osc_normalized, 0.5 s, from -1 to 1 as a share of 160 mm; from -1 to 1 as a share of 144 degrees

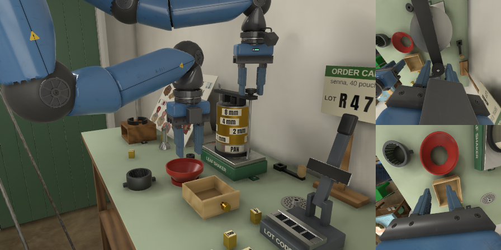R 438 -85 122, 0 -1 -100, 100 -10 0, 38. L 639 -73 253, -1 0 -100, 91 -42 -1, 39. Base. Camera 147 -641 361, 45 85 -27, 88 -47 -2

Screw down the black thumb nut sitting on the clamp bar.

[0.000, 0.000, 0.000, 0.000, 0.000, 0.000, 0.18, 0.000, 0.000, -0.002, 0.000, 0.001, 0.414, 0.18, 0.000, 0.000, 0.000]
